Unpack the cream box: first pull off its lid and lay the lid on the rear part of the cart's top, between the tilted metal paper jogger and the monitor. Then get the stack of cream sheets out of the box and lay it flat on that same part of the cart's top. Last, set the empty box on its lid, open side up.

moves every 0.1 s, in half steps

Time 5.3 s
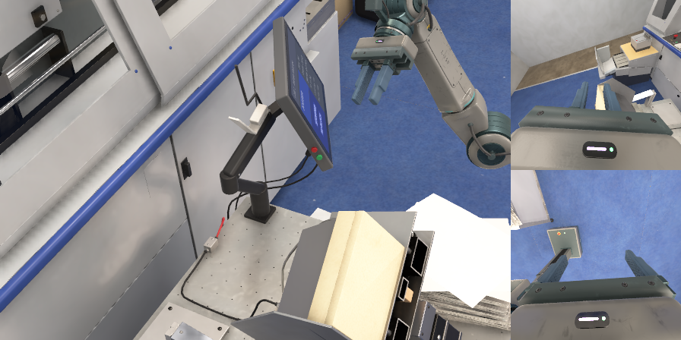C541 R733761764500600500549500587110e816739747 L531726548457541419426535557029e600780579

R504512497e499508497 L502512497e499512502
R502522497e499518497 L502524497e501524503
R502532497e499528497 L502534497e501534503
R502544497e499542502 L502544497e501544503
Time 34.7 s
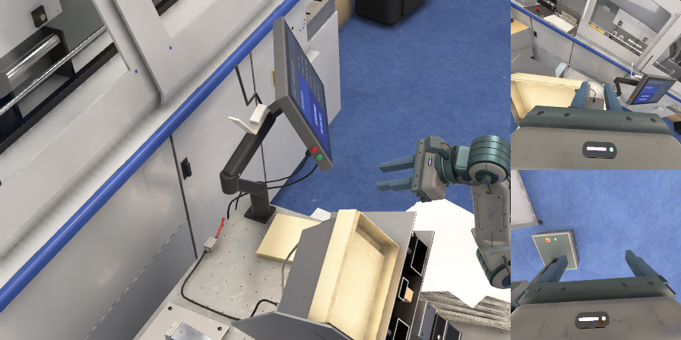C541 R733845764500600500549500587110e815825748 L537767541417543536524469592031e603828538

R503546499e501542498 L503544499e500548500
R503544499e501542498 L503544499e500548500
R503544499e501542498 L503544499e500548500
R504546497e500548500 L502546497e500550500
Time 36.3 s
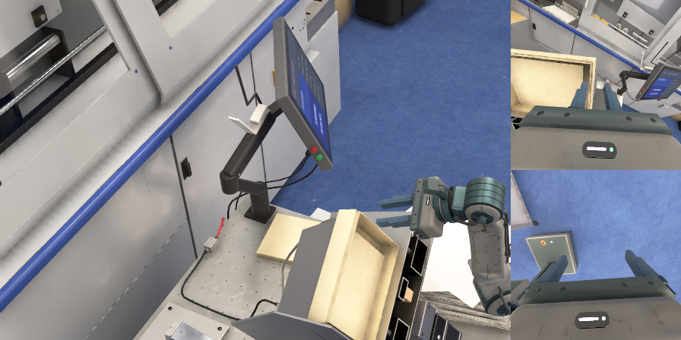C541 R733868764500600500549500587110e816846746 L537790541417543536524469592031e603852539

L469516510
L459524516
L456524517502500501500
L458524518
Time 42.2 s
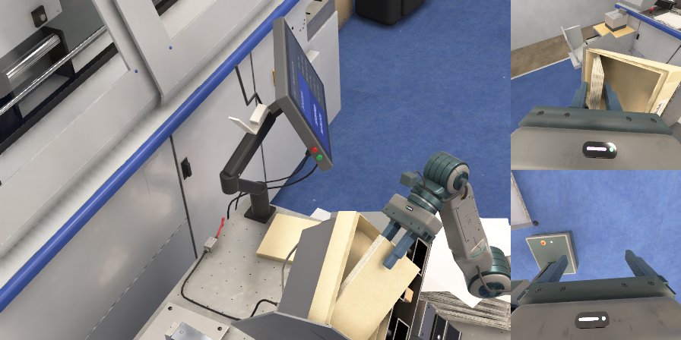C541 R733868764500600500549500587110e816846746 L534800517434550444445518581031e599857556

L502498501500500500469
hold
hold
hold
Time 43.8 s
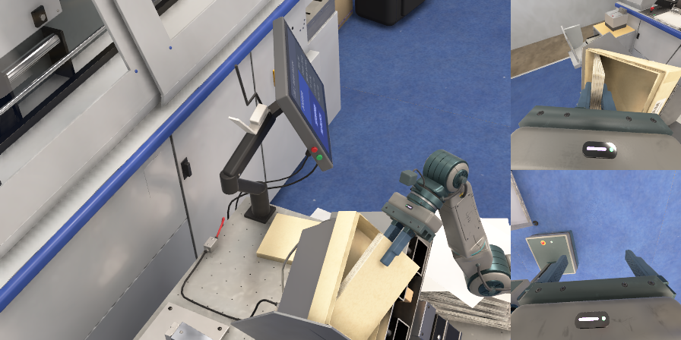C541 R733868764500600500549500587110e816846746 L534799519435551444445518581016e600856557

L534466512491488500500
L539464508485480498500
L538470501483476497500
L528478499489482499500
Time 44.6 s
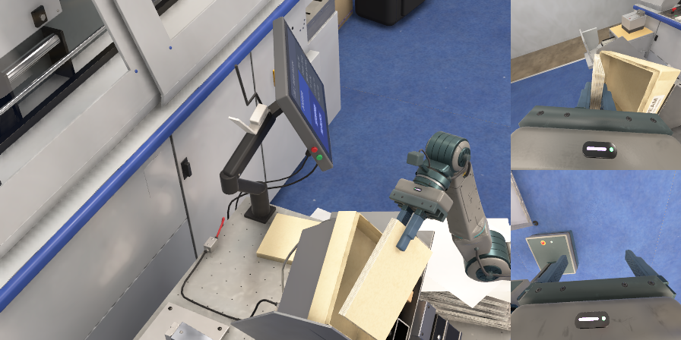C541 R733868764500600500549500587110e816846746 L542793520445547431434526571016e600853564

R503498499 L503494499
R503494499 L503490499
R503486499e500484500 L504482497e499488502
R504474497e499476502 L504472497e499478502
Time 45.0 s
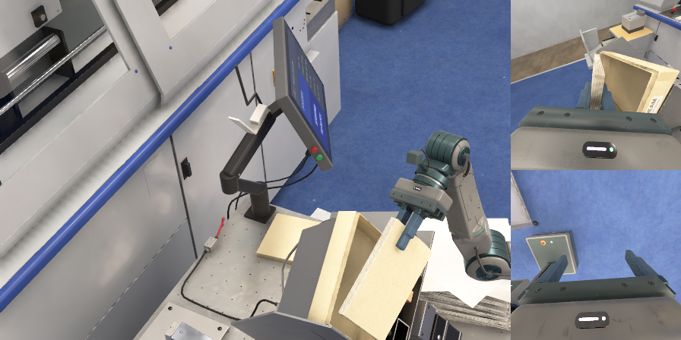C541 R733868764500600500549500587110e816845746 L542792520445547431434527571016e600852564

R504464497e498468503 L504460497e500466500
R503454499e498452499 L503452499e499458502
R503444499e500436496 L503442499e501446503
R503434499e501420489 L503432499e503438504
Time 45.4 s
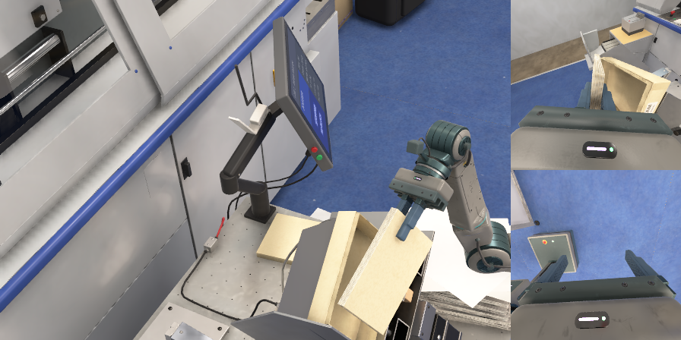C541 R733860764500600500549500587110e816837746 L542785520445547431434527571016e600844564

R504434497e501420489 L504430497e503434504
R504440497e499430493 L505436498e503442504
R503446499e499442497 L503444499e501448503
R502450501e499450502 L502448501e499454502
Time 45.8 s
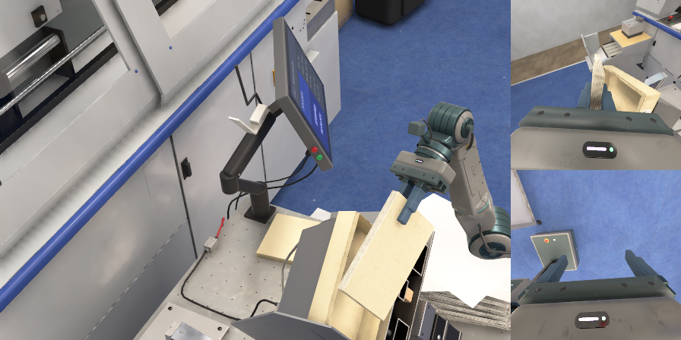C541 R733849764500600500549500587110e816825745 L542774520445547431434526571016e601833565

R502446501e498444499 L502444501e499450502
R503444499e498442499 L504442497e499448502
R504446497e500446500 L504444497e500450500
R504446497e498446499 L505444496e499450502
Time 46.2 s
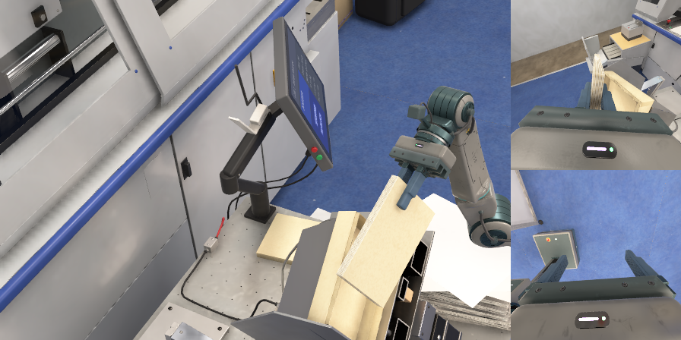C541 R733840764500600500549500587110e816815745 L542764520445547431434526571016e601824565

R504446497e498444499 L503444499e501448503
R503448499e498446499 L503444499e499450502
R503448499e498446499 L504444500e501450503
R503448499e499444497 L505444498e501450503
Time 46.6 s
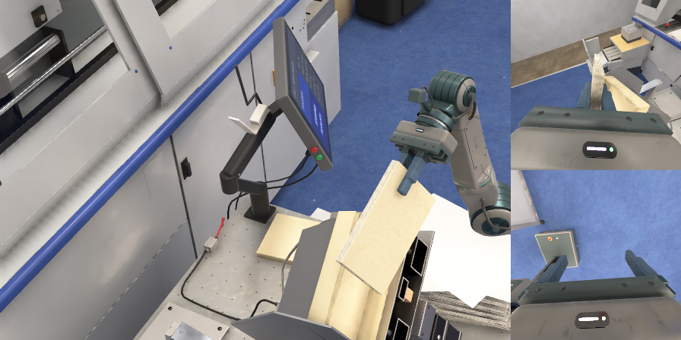C541 R733830764500600500549500587110e816806745 L542755520445547431434527571016e601814565

R503448499e499446497 L504446497e501452503
R504450497e498446499 L504446497e499452502
R504450497e498448499 L503448499e499452502
R503450499e498448499 L503448499e499452502
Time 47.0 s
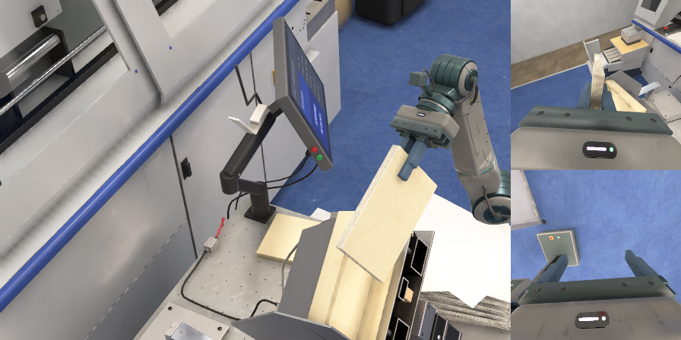C541 R733822764500600500549500587110e816797745 L542746520445547431434526571016e601805565

R503448499e498446499 L503446499e499452502
R503448499e499448502 L503446499e499452502
R504448497e499446502 L505444498e499450502
R504448497e498446499 L505444498e499450502
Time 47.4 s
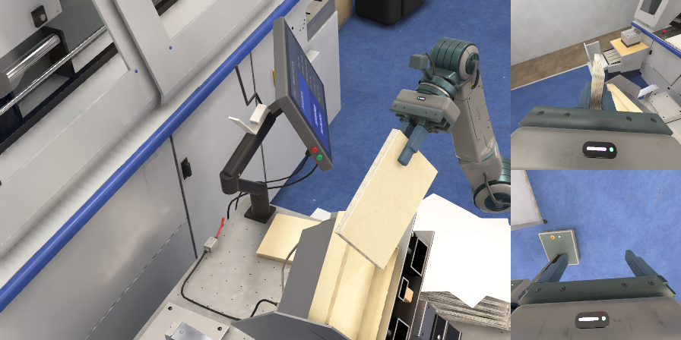C541 R733812764500600500549500587110e816789745 L542737520445547431434527571016e601797565

R504450497e499448502 L505446498e499452502
R504456500e498462508 L504452497e497458501
R504466500e496476511 L503462499e497468498
R503476499e496482507 L503474499e498480499
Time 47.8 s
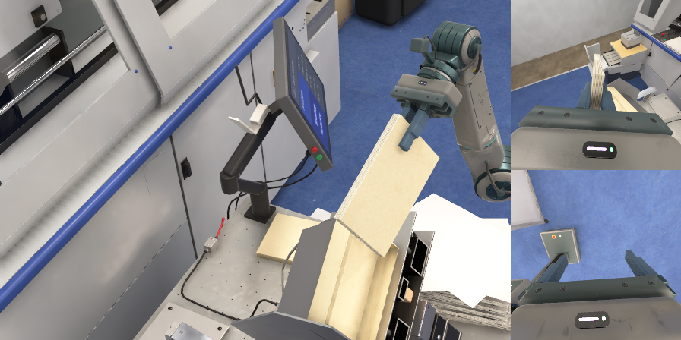C541 R733805764500600500549500587110e816782746 L542729520445547431434526571016e600789564

hold
hold
L504494497
hold
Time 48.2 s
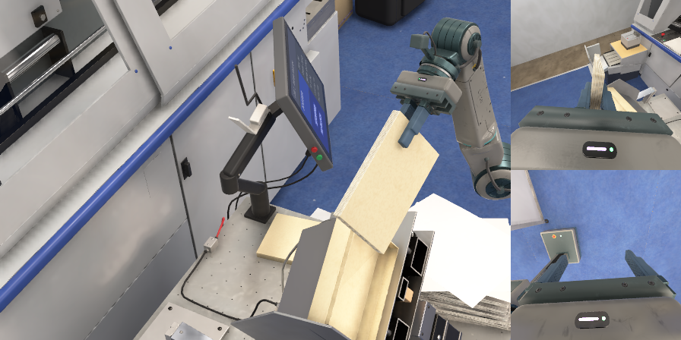C541 R733803764500600500549500587110e816781747 L542728520445547431434527571016e600788564

hold
hold
L480508532495508502500
L455524564490518501500
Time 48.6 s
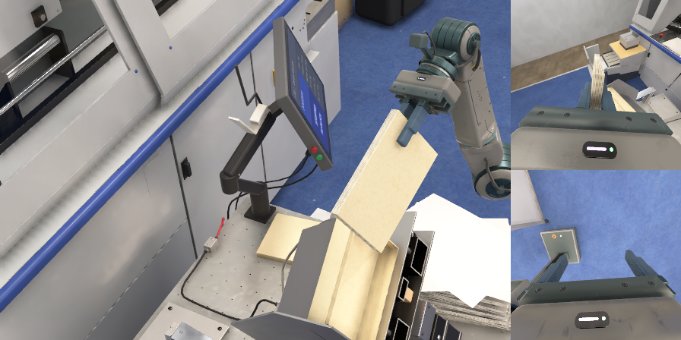C541 R733803764500600500549500587110e816781747 L540729523443546432436527572016e600788565

L437540593488524500500
L433548600488524498500
L436552604489526496500
L438550603489526496500
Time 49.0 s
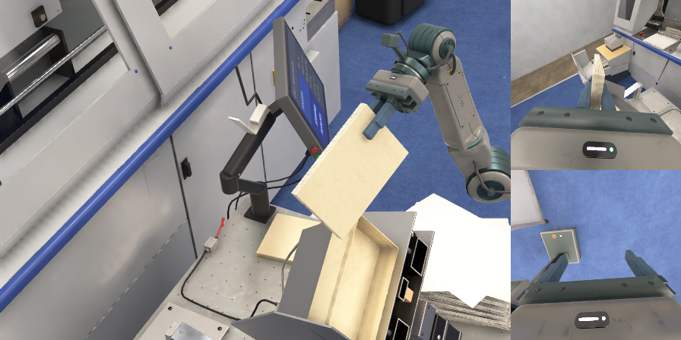C541 R733803764500600500549500587110e816781747 L527739541433542439449534579016e599797572

L438548603488530493500
L437544605488530493500
L434542607487532490500
L433540609485534490500
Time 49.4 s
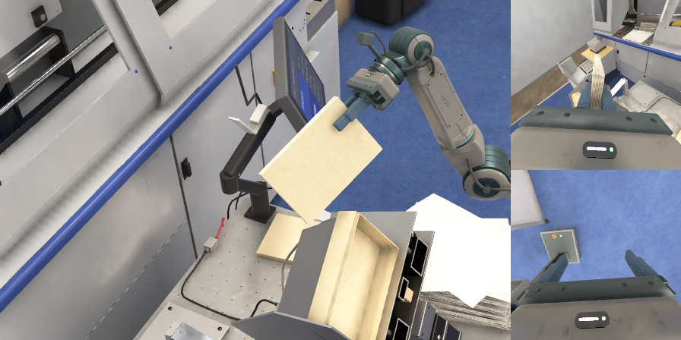C541 R733803764500600500549500587110e816781747 L515747561425542449466542584016e599803580

L434538610484536487500
L438538612484536487500
L443540610485536485500
L447544612484536484500
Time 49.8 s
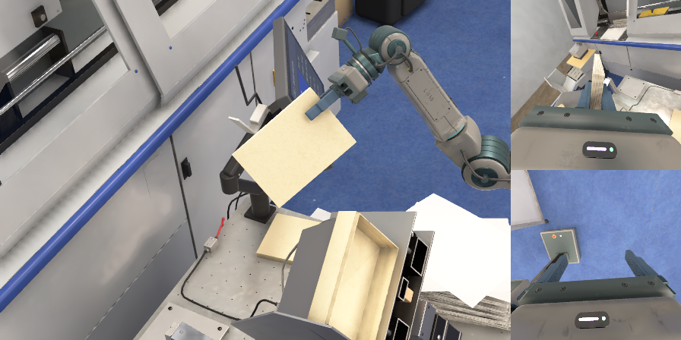C541 R733803764500600500549500587110e816781747 L503756581419546463490551585016e601802587

L454550612483536481500
L460558613483536481500
L468566608482536479500
L474574605480534478500
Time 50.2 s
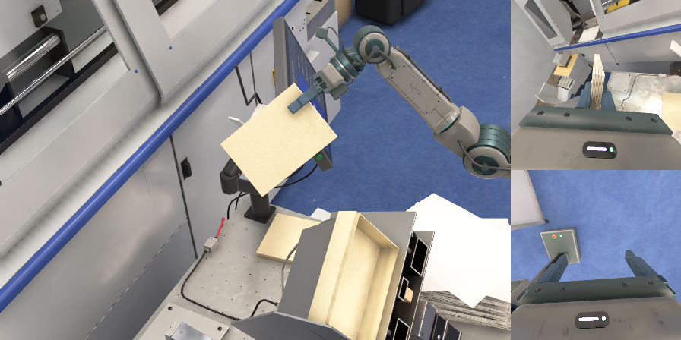C541 R733803764500600500549500587110e816781747 L495768602419554476516560579016e603799593

L483582596479532477500
L490590588477530476500
L494600577477530476500
L498606565475528475500
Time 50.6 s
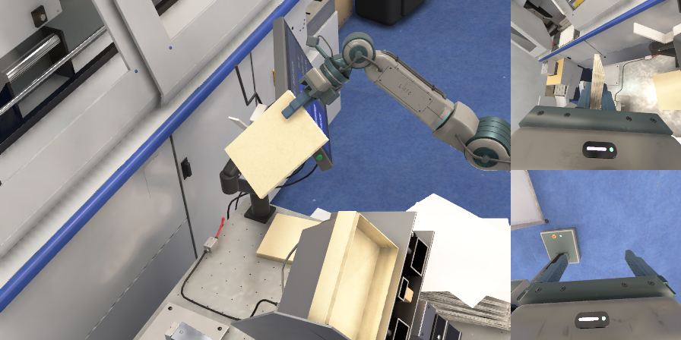C541 R733803764500600500549500587110e816781747 L493785618424563483540565565016e605799599

L500616550475526475500
L498620536474524477500
L496626520474524481500
L495628509475524484500
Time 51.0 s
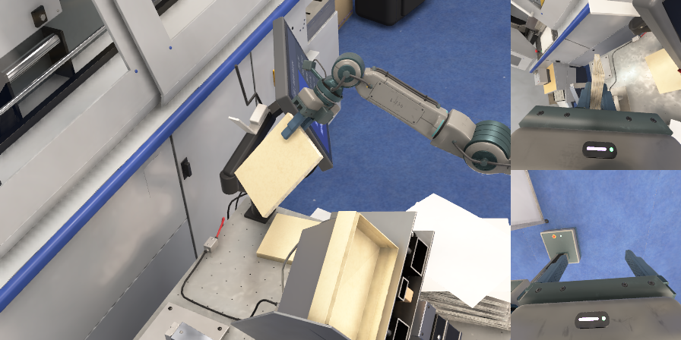C541 R733803764500600500549500587110e816781747 L491808625432571483558567546016e606804601

L493628501477526487500
L488626498480526491500
L487626495483528493500
L488626498484528496500
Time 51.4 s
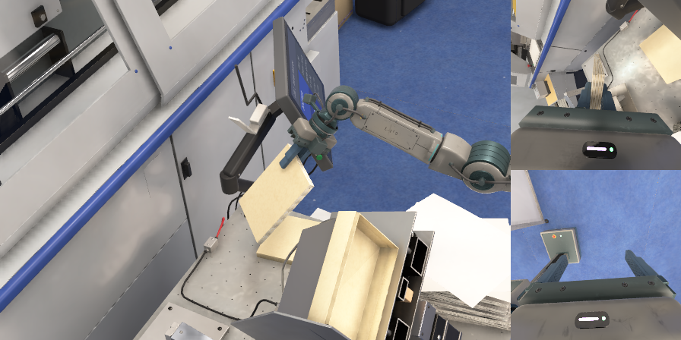C541 R733803764500600500549500587110e816781747 L489832625434574487569567528016e605817600

L489626499488530498500
L491626500490532501500
L495626497492534502500
L497626496494534503500
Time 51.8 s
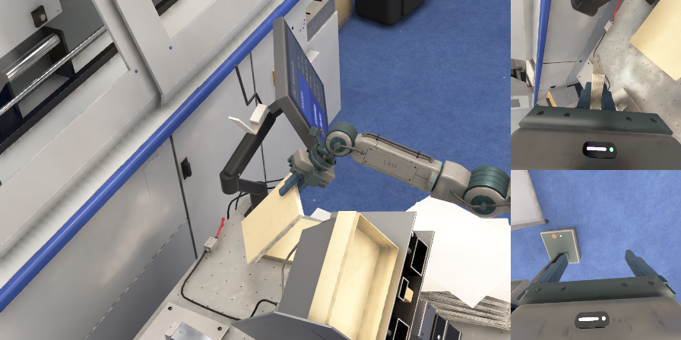C541 R733803764500600500549500587110e816781747 L487856626432573496573568509016e606833596

L500626496496536507500
L503624495497540510500
L511620488498542512500
L518616485498542515500
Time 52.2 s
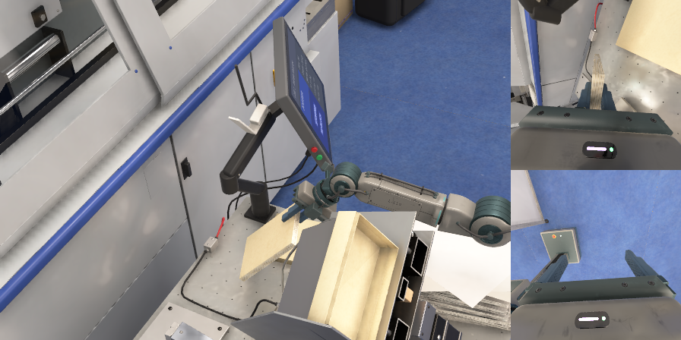C541 R733803764500600500549500587110e816781747 L487879626429570513569572490016e610851589

L530614480500542516500
L536604476499540513500
L531568481500526509500
L516528488
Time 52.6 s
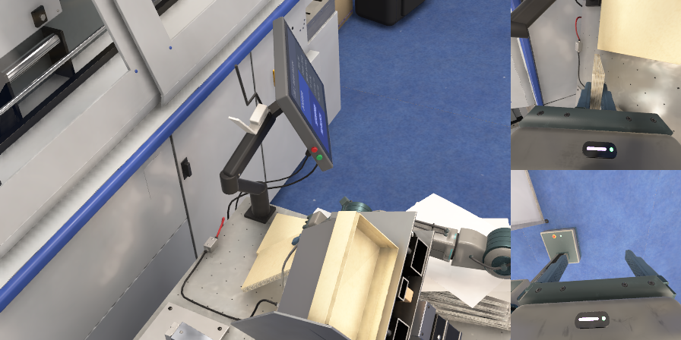C541 R733803764500600500549500587110e816781747 L492896622430565528560576476016e616867578

L506500497
hold
hold
L502494497501500503500
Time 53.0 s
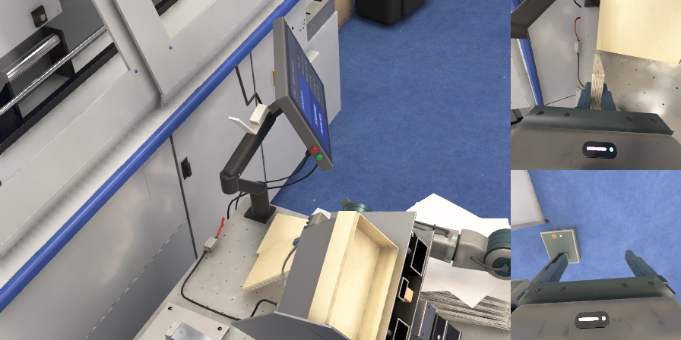C541 R733803764500600500549500587110e816781747 L492896622429565528560576476016e617868578

hold
L502502497
L503516499
L503530499
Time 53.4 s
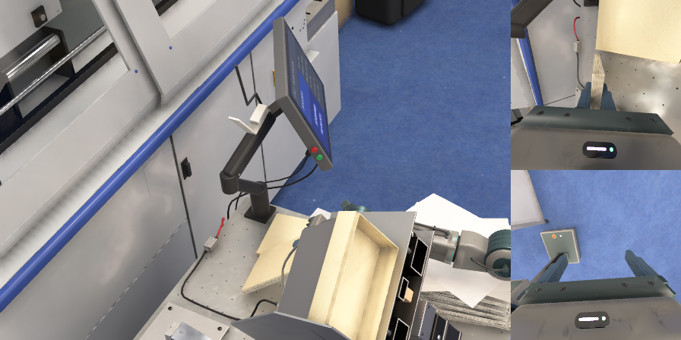C541 R733803764500600500549500587110e816781747 L492899622429565528560576476016e617868578

L503536499
L501530498502500501540
L502516497502502501540
L502502497500500500540
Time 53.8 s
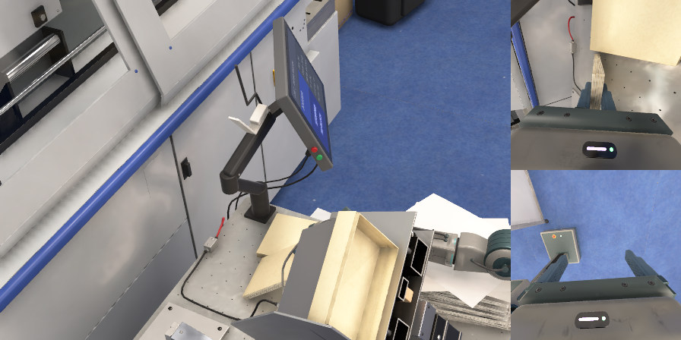C541 R733803764500600500549500587110e816781747 L492904622430565529560576476022e617869578

L502494497499500502540
L504496497499500502540
L503498499500500500540
L503498499500500500540
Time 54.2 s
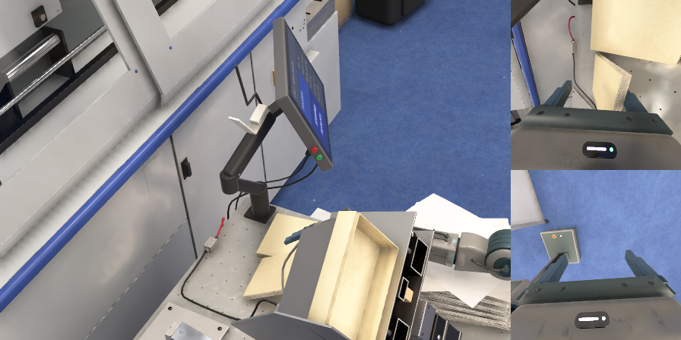C541 R733803764500600500549500587110e816781747 L492904622429565529560576476101e617869578

L501496498500500500520
hold
L502496497
L506512497500500496500
L510538494497500489500
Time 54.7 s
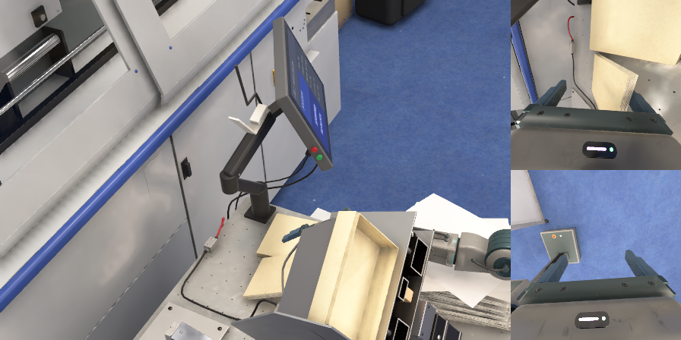C541 R733803764500600500549500587110e816781747 L493905622430565529561576476110e617869578

L517560491494500483500
L521568491493500480500
L521564491493500480500
L518556492492500482500
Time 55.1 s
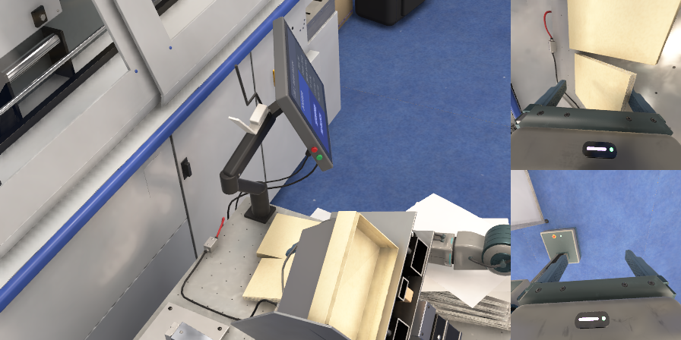C541 R733803764500600500549500587110e816781747 L496918621438574526569567473110e616866580

L514540492493500487500
L509518496
hold
hold
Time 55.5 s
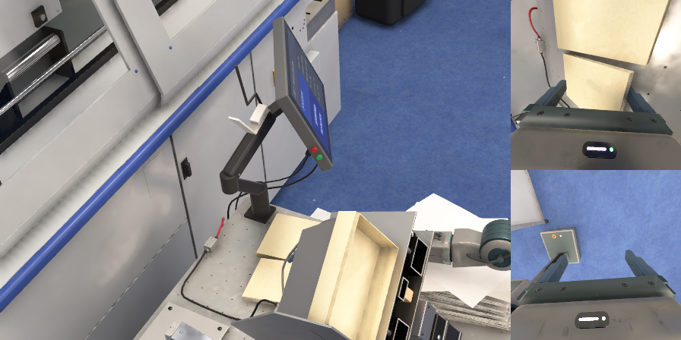C541 R733803764500600500549500587110e816781747 L497922621441577524572563471110e615864582

L502496497
hold
hold
hold
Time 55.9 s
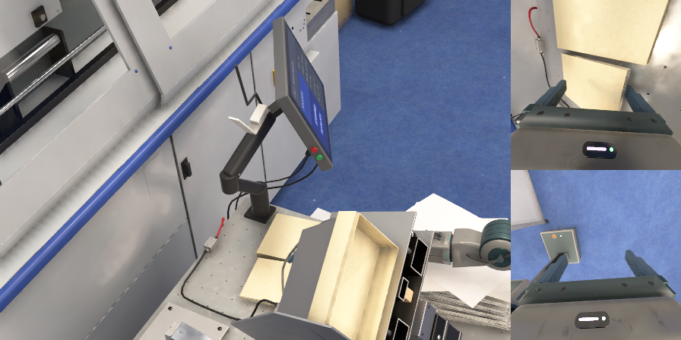C541 R733803764500600500549500587110e816781747 L497922621441577524572563471110e615864582

hold
L513496493499500497500
L522498489498500495500
L531502485498500492500
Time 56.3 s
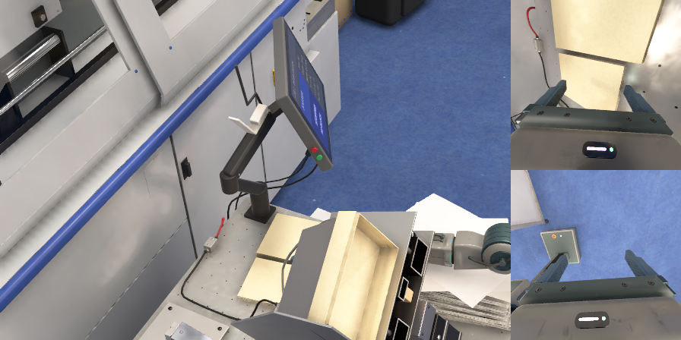C541 R733803764500600500549500587110e816781747 L499922620443579523573562471110e616866581

L531500485498500492500
L527484488498500492500
L521462491
L515438494497500496500
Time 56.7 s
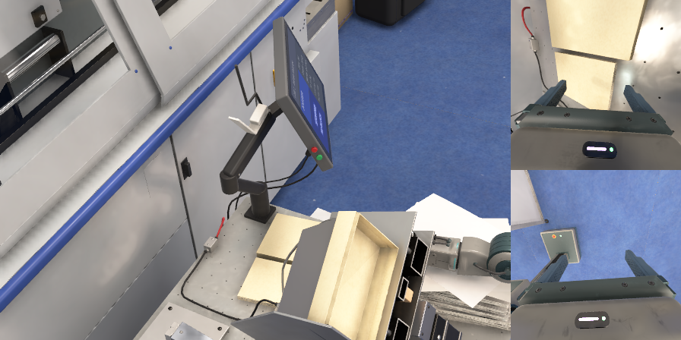C541 R733803764500600500549500587110e816781747 L503918618446581522575558470110e619871578

L507428495
L504444497
hold
L501492498
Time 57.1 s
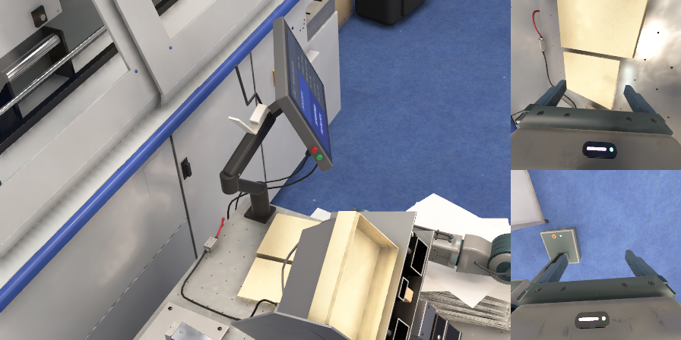C541 R733803764500600500549500587110e816781747 L504910618447582522576557469110e619871577

hold
hold
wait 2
L500496496
hold
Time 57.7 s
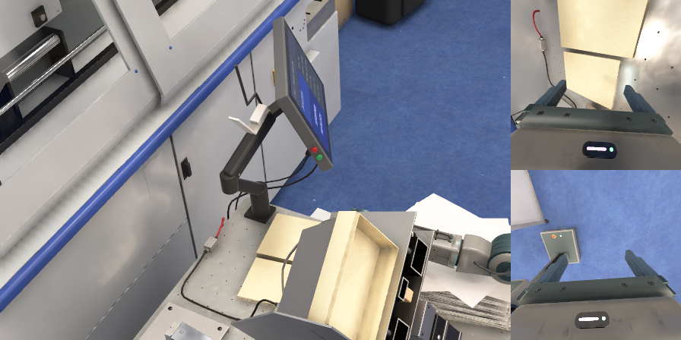C541 R733803764500600500549500587110e816781747 L504910618447582522576557469110e619871577

hold
hold
L499474502497498501500
L498450508493498501500
L498432512491496500500
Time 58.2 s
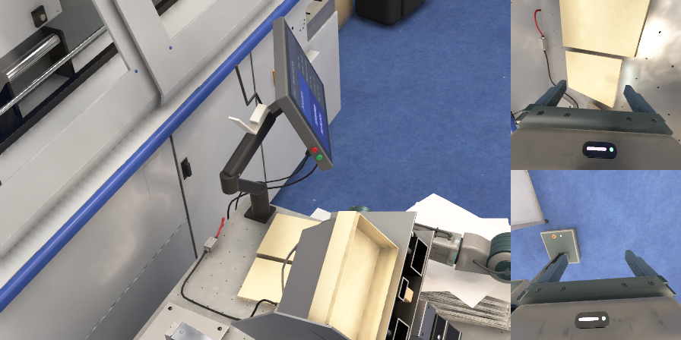C541 R733803764500600500549500587110e816781747 L503907618446582520576557469110e618870578

R504498497 L498428515489496499460
L510414524486498497460
L518392533483500497460
L531378531483500497500
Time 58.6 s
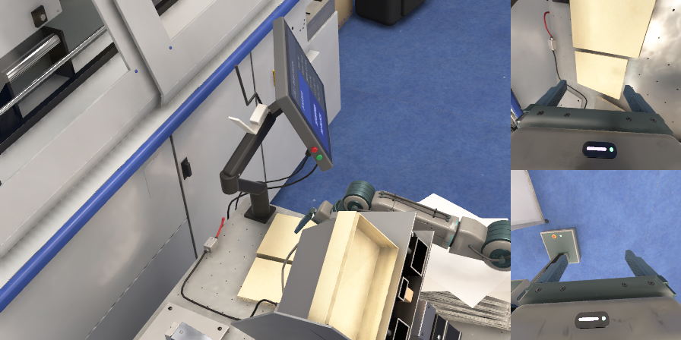C541 R733803764500600500549500587110e816781747 L504892622447584512577553465098e616865584

L536372522485498498460
L533370502490496501460
L528368483497492505460
L522372460505488507500
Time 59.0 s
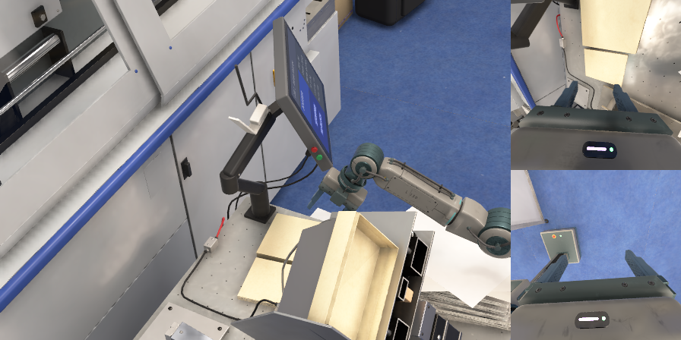C541 R733803764500600500549500587110e816781747 L510869625446584505577552463056e615861589

L519376444510484510500
L522382432514482512500
L528388424516480513500
L536394419517476514500
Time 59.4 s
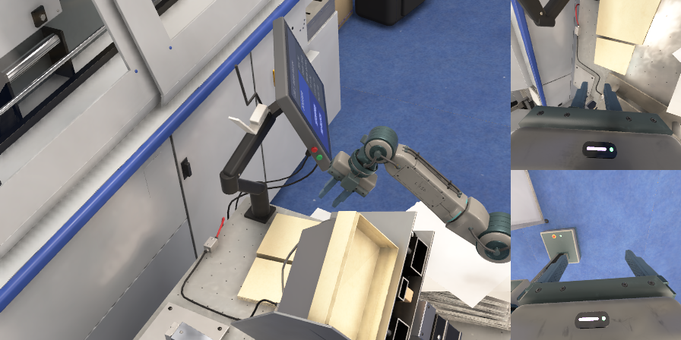C541 R733803764500600500549500587110e816781747 L514847614440580505577560476030e612859582

L542398416517474514500
L548402414516474516500
L553402413514476517500
L552404410513476518500
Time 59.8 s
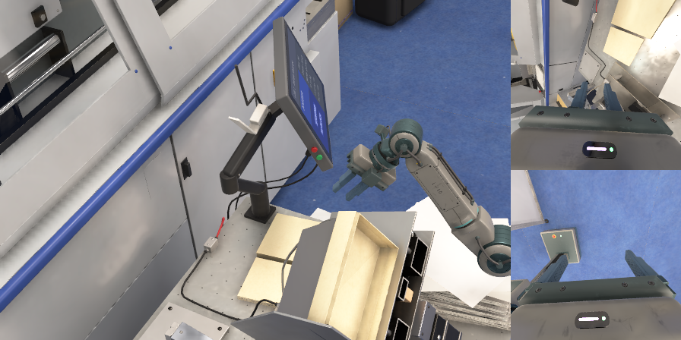C541 R733803764500600500549500587110e816781747 L522830600432573503573569494030e611860572

L549404408509476521500
L542406404505478524500
L535406400503480524500
L527406394499482522500
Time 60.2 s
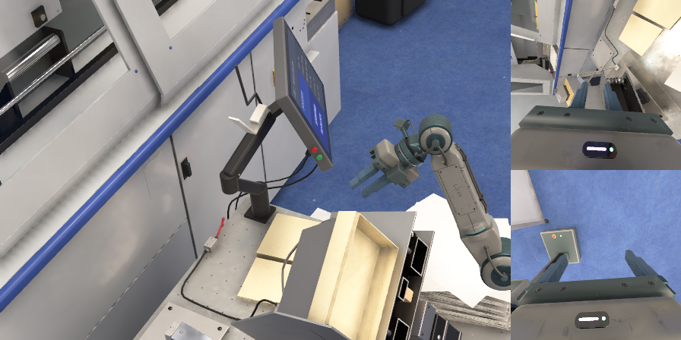C541 R733803764500600500549500587110e816781747 L530813583422562496562578506030e609857560

L522408391497484521500
L516410388497486519500
L515412387496486516500
L513416386496486511500
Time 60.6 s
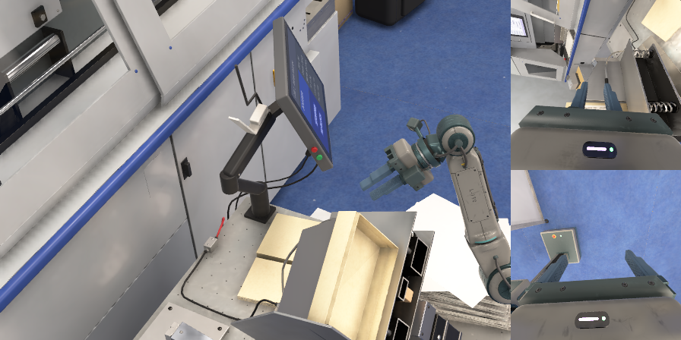C541 R733803764500600500549500587110e816781747 L533797564416553487552585510030e607849544

L512424383498486508500
L508432379501488503500
L500446376501490498500
L474476382503494495500
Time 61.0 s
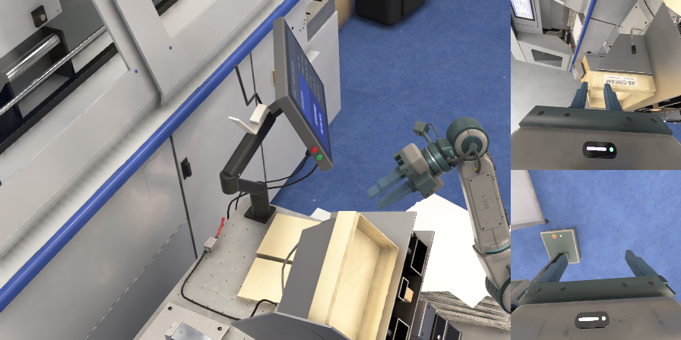C541 R733803764500600500549500587110e816781747 L534784543416550480549586514030e607839528

L453506399504496493500
L456516435
L476510469
hold
